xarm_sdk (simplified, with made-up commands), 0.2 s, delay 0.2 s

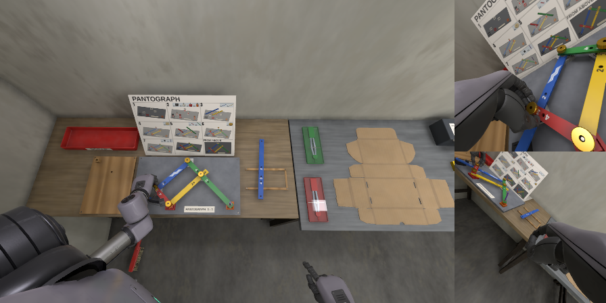R 251 -270 166, 0 0 -100, 70 71 0, 0, tips 33 78 95, 26 110 121, 5 40 64, -11 37 59, -27 36 54. L 191 394 48, -1 1 -100, -71 -70 0, 28, tips 15 -25 125, 22 -69 126, 5 -68 126, -11 -40 65, -27 -38 59. Base. Head 35 68. Camera 207 33 939, 31 22 -93, 57 -82 0
right.set_servo_cartesian([250.9, -269.8, 166.1, 180.0, -0.1, 135.4])
right.set_gripper_position(0)
right.move_thumb(33.2, 78.0, 95.0)
right.move_index(26.5, 110.3, 121.2)
right.move_middle(5.0, 39.8, 64.1)
right.move_ring(-11.2, 37.0, 58.7)
right.move_little(-26.8, 36.2, 54.4)
left.set_servo_cartesian([190.8, 394.3, 48.4, 180.0, 1.0, -45.4])
left.set_gripper_position(252)
left.move_thumb(14.5, -24.8, 124.6)
left.move_index(22.4, -68.7, 125.6)
left.move_middle(5.0, -67.9, 125.5)
left.move_ring(-11.3, -39.8, 65.4)
left.move_little(-27.1, -37.7, 59.0)
base.move(0.0, 0.0, 0.0)
head.move(35.0, 67.9)

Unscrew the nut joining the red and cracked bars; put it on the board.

right.set_servo_cartesian([251.0, -269.8, 166.1, 180.0, -0.1, 135.4])
right.move_thumb(32.9, 78.1, 94.4)
right.move_index(26.3, 110.4, 121.2)
right.move_middle(5.0, 40.0, 64.7)
right.move_ring(-11.1, 37.1, 58.6)
right.move_little(-26.6, 36.2, 54.4)
left.set_servo_cartesian([190.0, 394.7, 49.2, 179.8, 0.2, -86.7])
left.move_thumb(14.6, -24.9, 124.6)
left.move_index(22.5, -68.6, 125.6)
left.move_middle(5.0, -67.8, 125.6)
left.move_ring(-11.6, -40.0, 64.8)
left.move_little(-27.1, -37.7, 59.1)
